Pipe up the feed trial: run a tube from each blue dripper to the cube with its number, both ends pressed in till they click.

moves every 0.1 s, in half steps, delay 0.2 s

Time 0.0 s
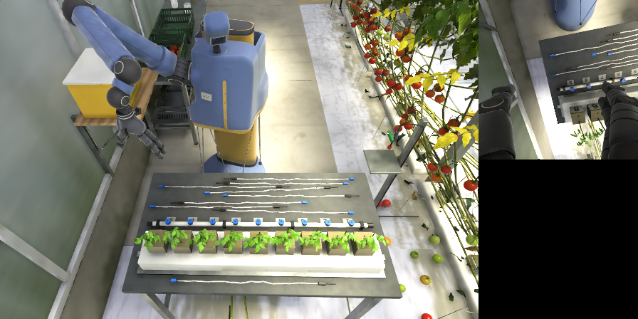C550 R391724458500600501596501473152t500408677i515590678m485590678e338625556

R502498502
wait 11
Re496500494
hold
Re492496492
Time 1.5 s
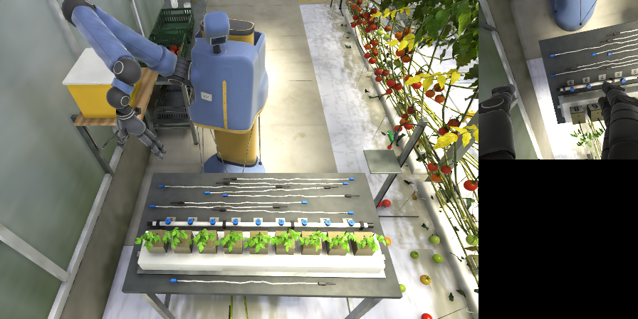C550 R391724458500600501596501473152t500408677i515590678m485590678e338625556

Re490494492
R504498500e490492492
Re491494490
Re489492489
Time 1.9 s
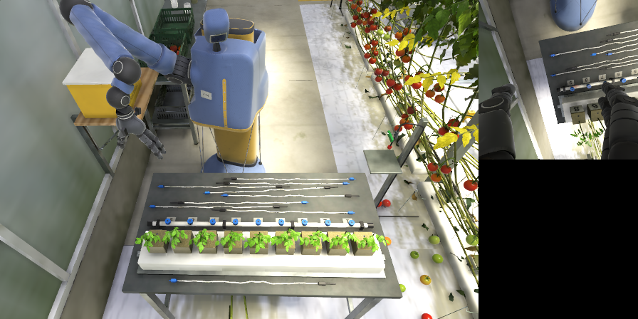C550 R391724458500600501596501473152t500408677i515590678m485590678e337623555

Re489490489
Re489488489
R502498502e487486487
Re487486487
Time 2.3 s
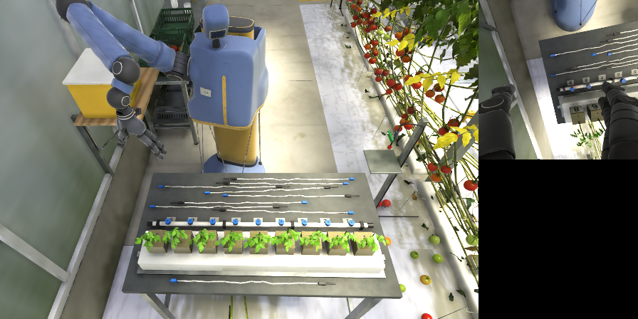C550 R391724458500600501596501473152t500408677i515590678m485590678e335620553

Re487486485
Re487484485
Re487482485
Re487484483
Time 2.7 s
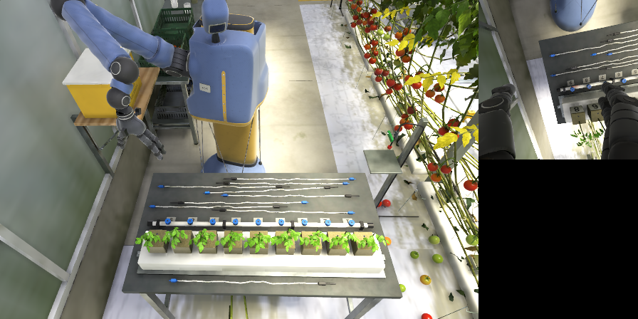C550 R391724458500600501596501473152t500408677i515590678m485590678e333617551

Re487484483
Re487484483
Re487482483
Re487482481
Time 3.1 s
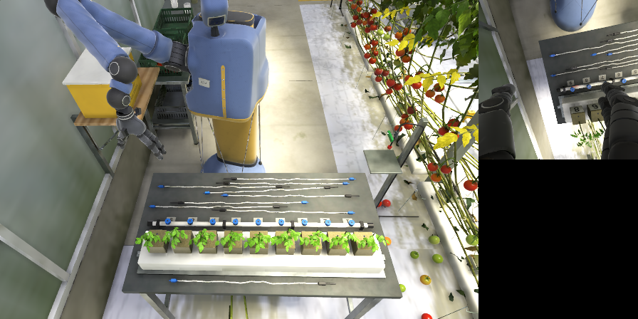C550 R391724458500600501596501473152t500408677i515590678m485590678e331612548

Re489482481
Re489482481
R502498500e489482481
Re489482481
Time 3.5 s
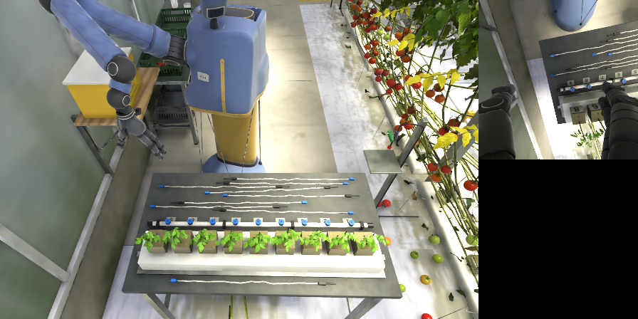C550 R391724458500600501596501473152t500408677i515590678m485590678e329607545

Re489482481
R504498502e489482481
Re491482482
Re491484482
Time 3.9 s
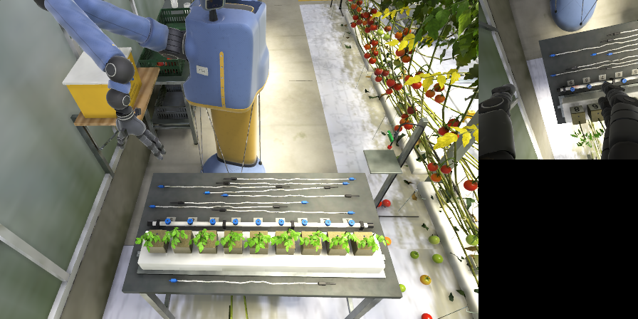C550 R391724458500600501596501474152t500408677i515590678m485590678e327602541

Re491484482
Re491484482
Re493484482
Re493484482
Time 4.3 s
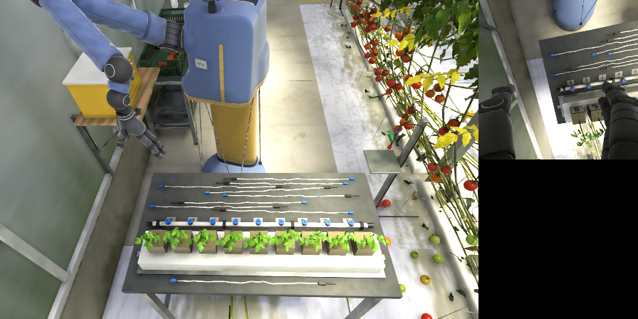C550 R391724458500600501596500473152t500408677i515590678m485590678e326597537

Re493484482
Re493484480
Re493484480
Re495484480
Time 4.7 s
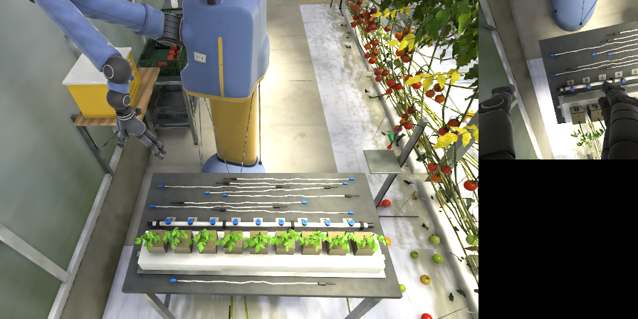C550 R391724458500600501596500474152t500408677i515590678m485590678e325592533

Re495484480
Re495484482
Re495488482
Re495490484
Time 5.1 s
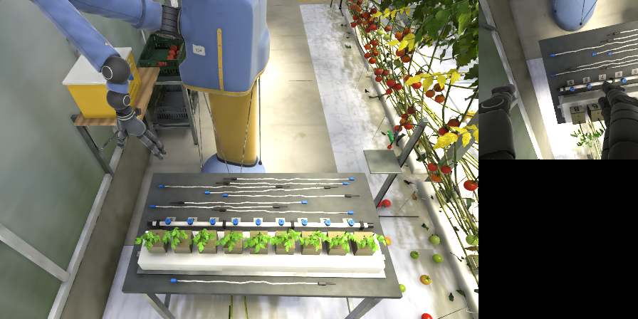C550 R391724458500600501596500474152t500408677i515590678m485590678e324587529

Re497492486
Re497494488
Re497494488
Re496494490
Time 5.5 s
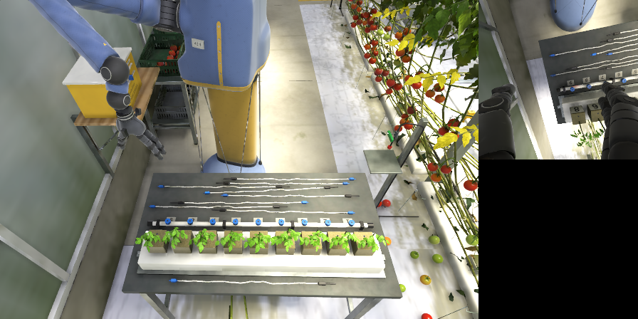C550 R391724458500600501596500474152t500408677i515590678m485590678e324584525

Re498496490
Re498498492
Re498498492
R502494500
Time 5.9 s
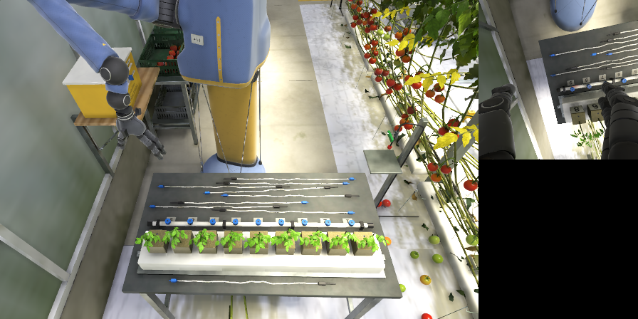C550 R391724458500600501596500474152t500408677i515590678m485590678e324581523

Re496500496
hold
R504496502
hold
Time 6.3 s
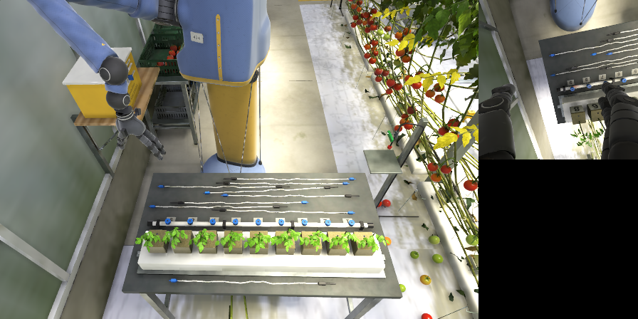C550 R391724458500600501596500474152t500408677i515590678m485590678e323580522

hold
hold
B499503500
B497510502
R506496502500500502500 B494518503
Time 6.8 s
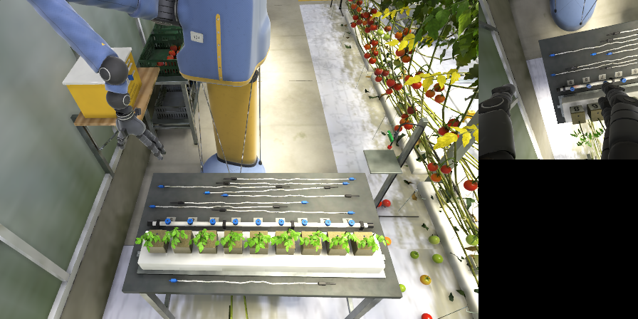C550 R391724458500600501596500474152t500408677i515590678m485590678e323580522

B492526504
B489535506
B487542507
B485548508
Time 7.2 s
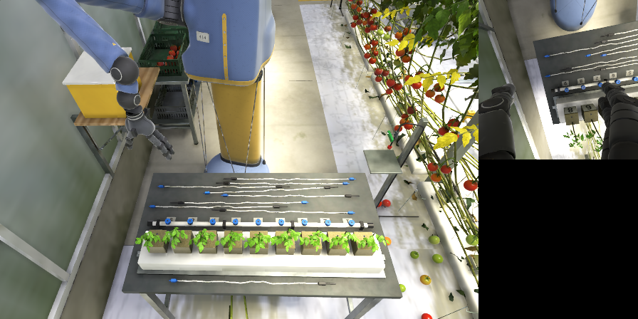C550 R403724457500600501597501475152t500408677i515590678m485590678e333580521

B483553509
B482558509
B481561510
B480564510
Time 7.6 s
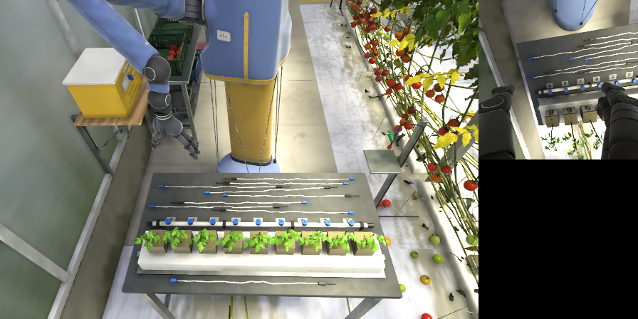C550 R430724457499600501597501477152t500408677i515590678m485590678e357580518

B479565511
B479564511
B480563510
B481560510
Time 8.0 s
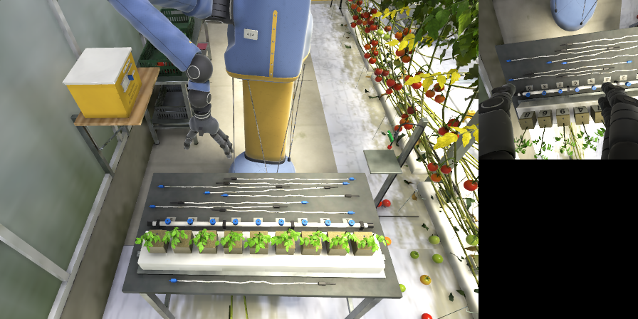C550 R465724457499600501598501480152t500408677i515590678m485590678e389580516

B482556510
B484551508
B486545507
B488539506
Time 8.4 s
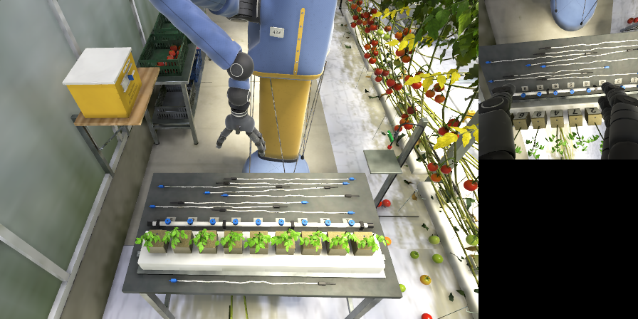C550 R497724458499600501599501483152t500408677i515590678m485590678e420580515

B490532505
B493524504
B496515503
hold
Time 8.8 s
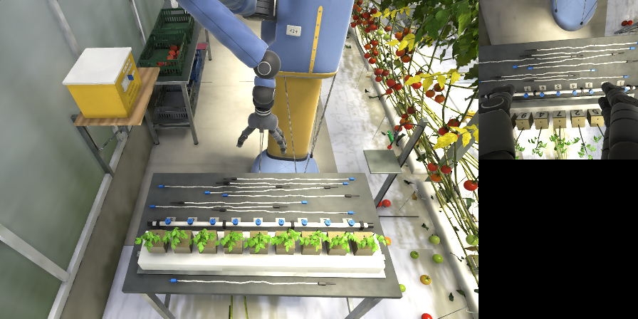C550 R517724459499600500599501485152t500408677i515590678m485590678e440580515

hold
hold
hold
hold
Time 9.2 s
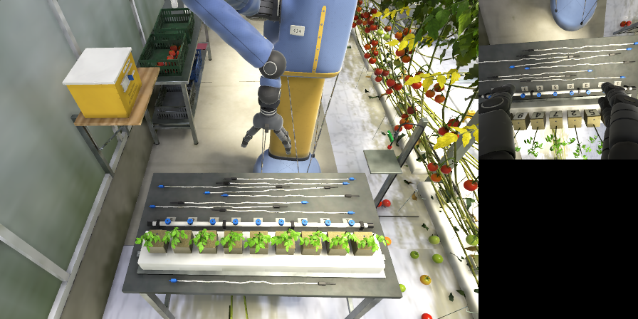C550 R520724459499600501599501485152t500408677i515590678m485590678e445580515

hold
hold
hold
hold
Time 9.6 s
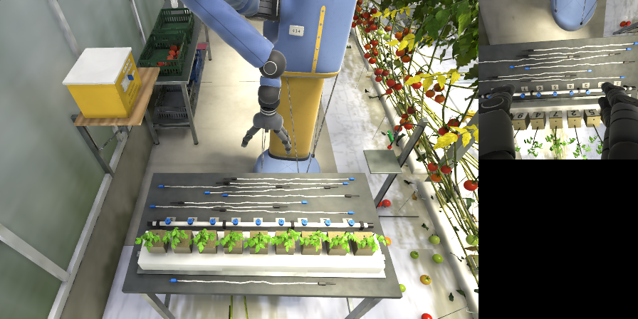C550 R520724459499600500599501485152t500408677i515590678m485590678e446580515

R532518494500504500500t500507500i500493500m500493500e497548470
R565538485498510500500t500512500i500488500m500488500e521566443
R581550478498520502500t500511500i500489500m500489500
R587550478496530500500t500509499i500490499m500490499
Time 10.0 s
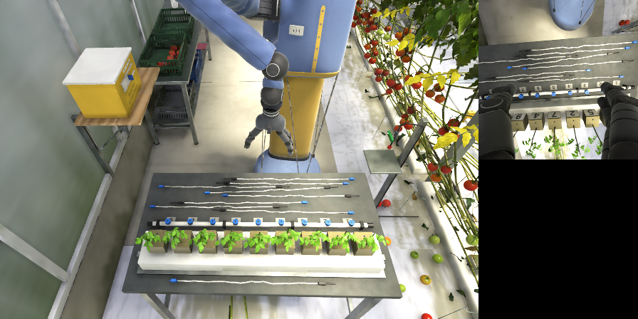C550 R525727458500600500599500483152t500412677i515586679m485586679e445584512

R587552480494534500500t500507499i500490499m500490499
R583550482492534498500t500506500i500489500m500489500e557550449
R583550482492536498500t500506500i500488500m500488500e560550451
R583550482494536498500t500507500i500488500m500488500e560554453
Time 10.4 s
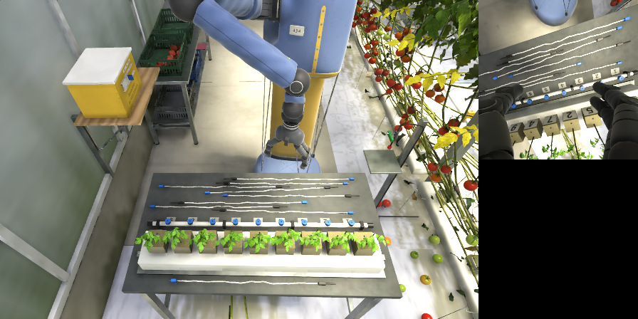C550 R543739452499600498592500461125t500424676i515572678m485572678e458595498

R583550480494536498500t500508500i500488500m500488500e560558455
R583550480492536498500t500508500i500488500m500488500e564560457
R583552480492536496500t500508500i500488500m500488500e564560461
R585552480492536496500t500509500i500488496m500488496e564562465
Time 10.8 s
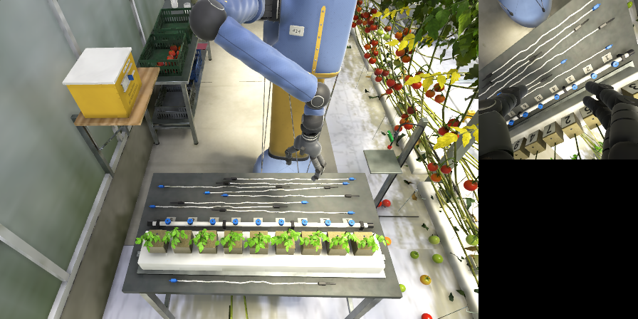C550 R561751448499600494578497437103t500433677i515558678m485558678e473606487

R583550480494536496500t500509500i500488491m500488491e564562469
R583552480494536496500t500510500i500487484m500487484e567566471
R583552480492536496500t500510500i500488486m500488486e567566475
R581554480492534496500t500511495i500489491m500489491e567566479
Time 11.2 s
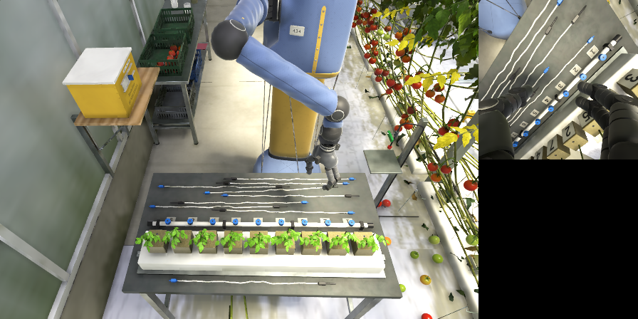C550 R580763443499600490556493418076t500443677i515542672m485542672e489619479

R579554480492534494500t500512489i500490496m500490496e565566483
R579556482492536494500t500512485i500490499m500490499
R577558482492536496500t500512486i500489499m500489499
R575562482494534494500t500510492i500495500m500495500
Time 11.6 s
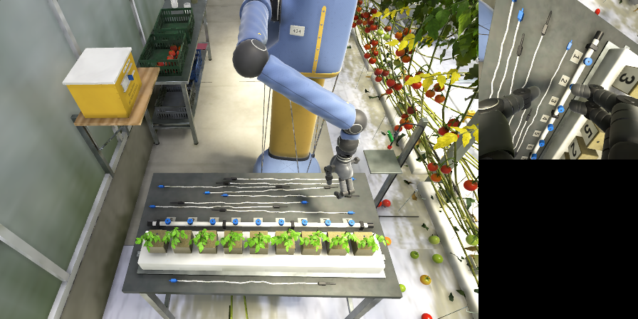C550 R598775438500599486531487406048t500458670i515528660m485528660e505633474

R571566481494532494500t500508496i500495500m500495500
R563568485492528494500t500506499i500498500m500498500e566572501
R547566490494518496500t500505500e538584506
R526558495496508498500t500507500e510602508
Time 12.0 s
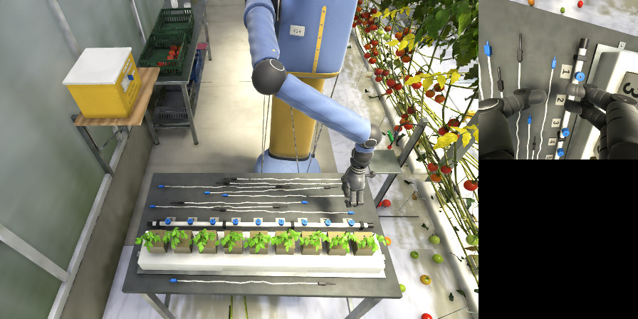C550 R614790433499599483505483402028t500470658i515520660m485520660e521650473

R508552498e496594510
R500540500t500505500e492574510
R498520500498500500500t500501500i500498500m500498500e492544508
R500504502t500504498i500495498m500495498
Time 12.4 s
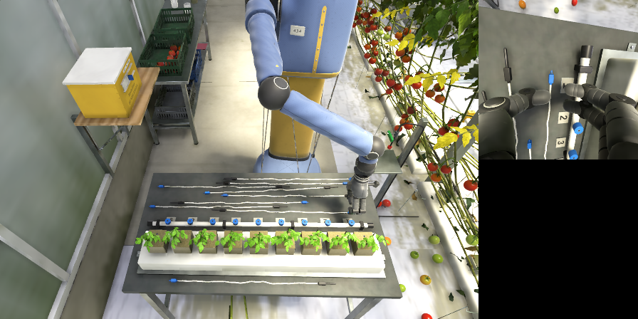C550 R620803432499598482499482402020t500477658i515519660m485519660e526669474

Rt500501500i500499500m500499500
Ri500501500m500501500
Rt500500501
Ri500502501m500502501
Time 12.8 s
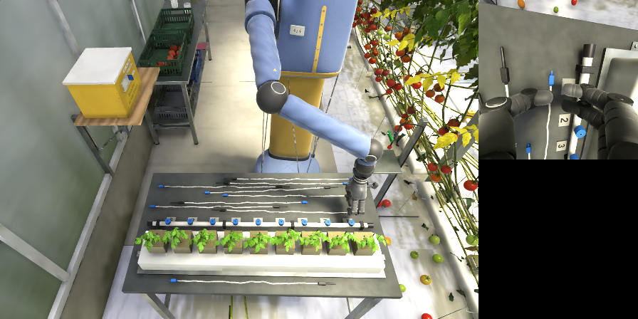C550 R619804432500598481499481402015t500479658i515517659m485517659e525674475

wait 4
R504496504
hold
R502496502
hold
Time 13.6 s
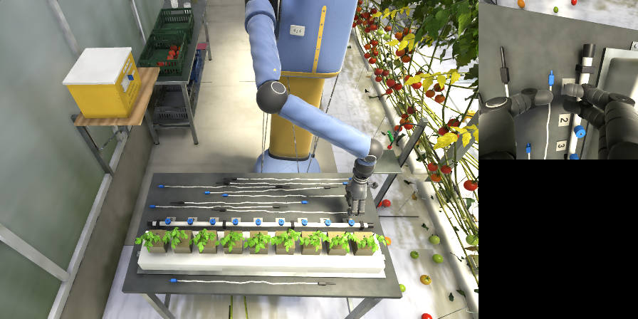C550 R620804432500598481499481402017t500479658i515519660m485519660e525674475

hold
R498522506500502500500e496542508
R494546508e491568514
R494552508500502500500
R498542506
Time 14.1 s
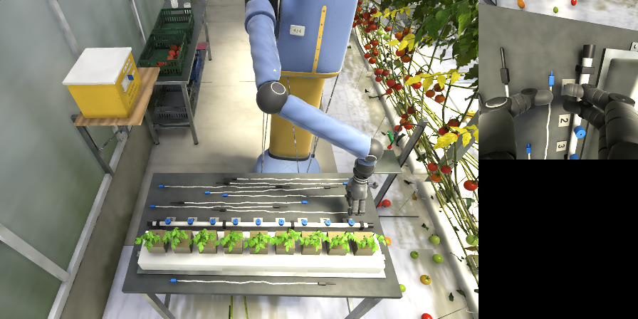C550 R619806432500598481498481402017t500479658i515519660m485519660e524677476

R498532504498502500500
R500526504e500534510
R500520504e502538510
R500516502500500500500e500534510
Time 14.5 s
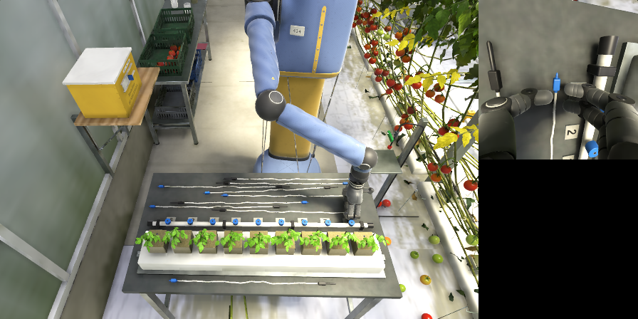C550 R618816433499598481497481402017t500479658i515519660m485519660e524686478

Re500524508
Rt500498503
hold
hold
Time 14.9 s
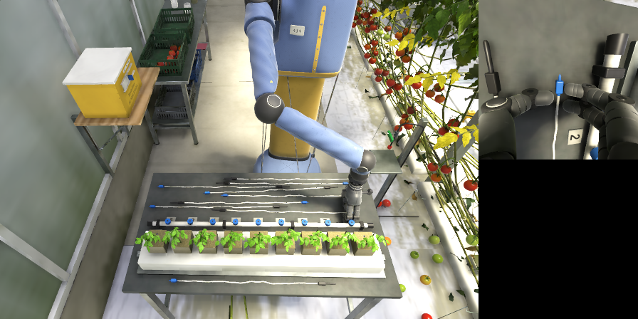C550 R619818434500598482497482402015t500481656i515519660m485519660e523692480

R500506500t500497504
R502502500t500502503i500496500m500496500
R502500500t500503502i500495500m500495500
Ri500495500m500495500
R502502500t500503501i500495500m500495500
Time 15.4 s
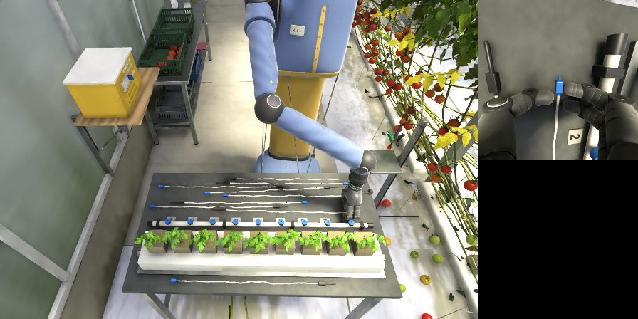C550 R619818434500598482497482402013t500482658i515517660m485517660e523692480

Rt500498501i500500499m500495500
Rm500495500
Rm500495500
Rt500500501i500498499m500500499
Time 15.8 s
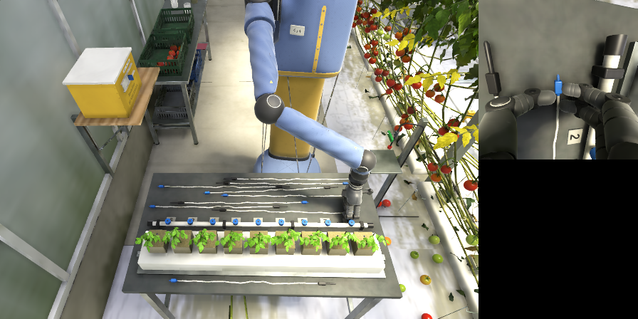C550 R619818434500598482497482402006t500484658i515515660m485511660e523692480

Rt500503499i500496499m500499498
Rt500505498i500494498m500498497
Rt500505498m500497498
Ri500495498
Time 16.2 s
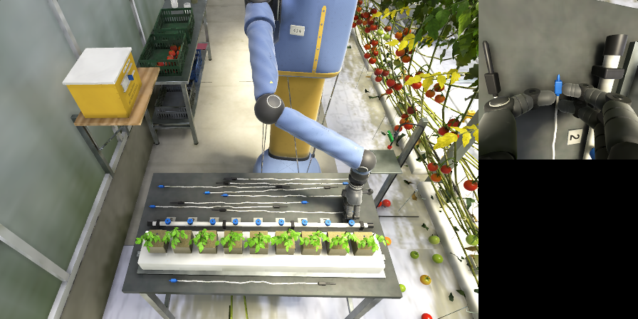C550 R619818434499598481497481402005t500484657i515514659m485510659e523692480

Rm500497499
hold
hold
R500486500t500505498
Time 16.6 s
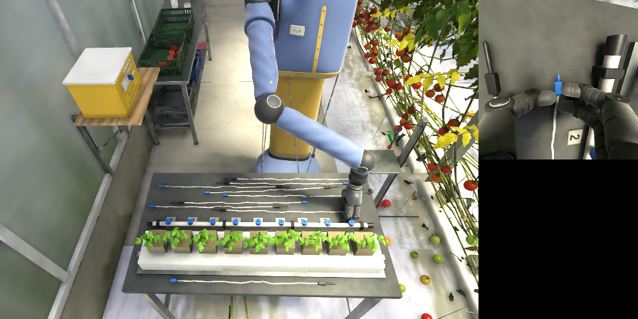C550 R619818434500598481497481402004t500485657i515514659m485509659e523692480

R500470500
R498454500498496500500t500504499i500495499
R496448502494490500500t500502500i500497500m500499500
R496454502490480500500e468464490
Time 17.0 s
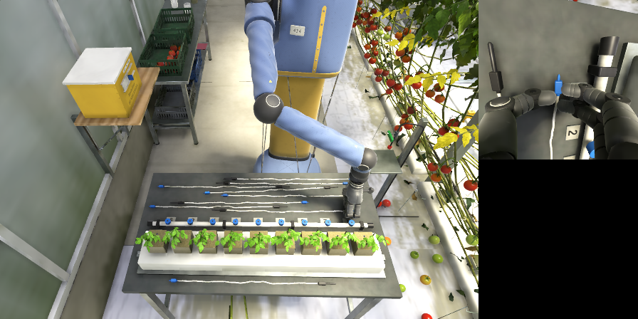C550 R619814433500598481497481402003t500485657i515514659m485509659e522690479

R494460502486472497500e460464490
R492468500484468497500i500496498e452470494
R494472502484468499500t500504498m500498499e456474496
R492474502482468499500i500495498m500497499e458470496
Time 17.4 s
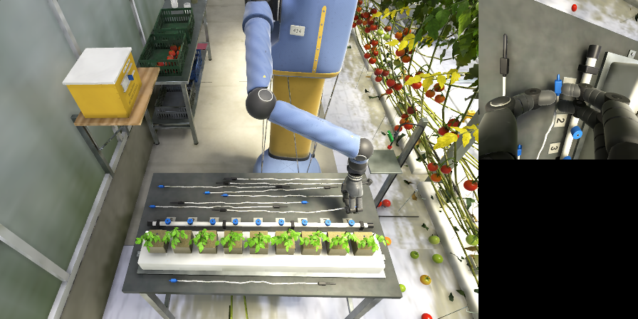C550 R617805433505596473514472405004t500485658i515514660m485509660e515683477

R492474500482468501500t500505498e456474498
R490474500482470501500t500505497i500494497m500497498e458478500
R490476500480470501500i500494498m500497499e458474500
R486476497478470503500t500506497m500497498e462470500
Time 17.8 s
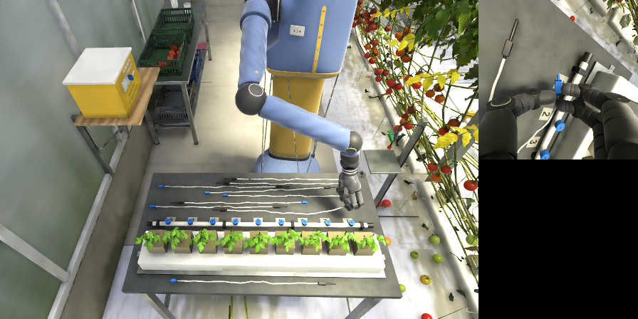C550 R615799433513592462536460416003t500485659i515514660m485508659e505676476

R486478499480470505500i500493497e464470500
R484478497480472505500m500496498e462468500
R484480497478472505500e466472502
R484480497476472505500i500494497m500497498e468474504
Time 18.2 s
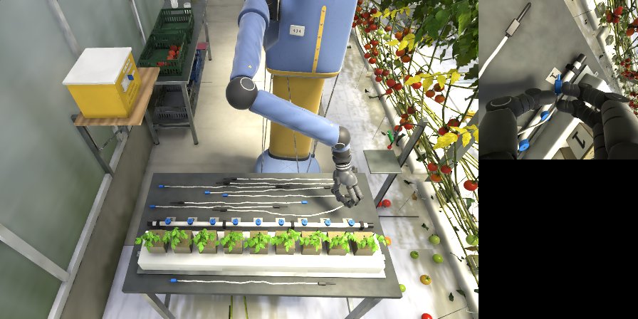C550 R612794432520585451555449434003t500485659i515513660m485508659e497669476

R482484497476474507500e468474502
R480484497476474509500i500493497m500497498e474468501
R480484497476474509500t500505498i500495498m500498499e476470503
R480484495476476509500t500504498m500499499e455500510
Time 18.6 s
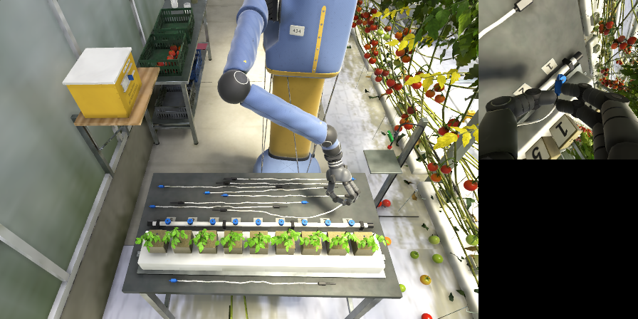C550 R608790430527576442569442457002t500485659i515513660m485507659e490662476

R480486495476476509500t500505498m500498499e441526517
R478490497473476511500t500505497i500494497e437532519
R478486493471478511500t500506496m500497498e443536521
R480488493471478511500t500507496i500493497m500496498e447534521
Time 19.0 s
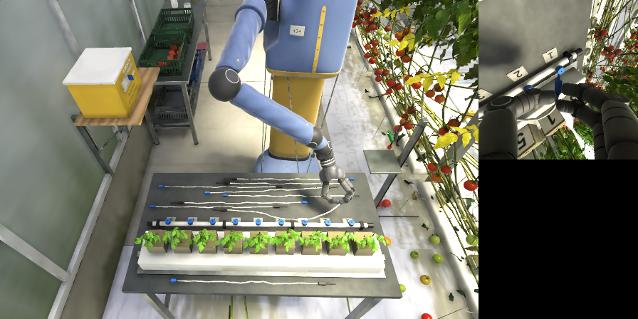C550 R603787429534567434579442482003t500485659i515513661m485507659e482660478

R480490493471478513500e455532520
R480488491469480513500e459534520
R482492491469482513500e465542520
R483494487469482514500e467548522
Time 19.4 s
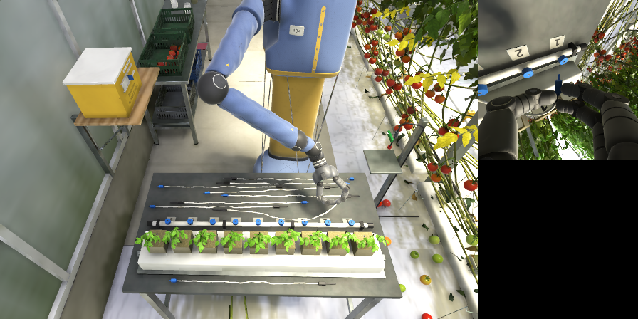C550 R598784427539556427586449507002t500485659i515513661m485507659e470667482

R483498485469484514500e473556523
R485502483469484514500e477566525
R489508481467484514500e479574529
R493510480467486514500e484582531
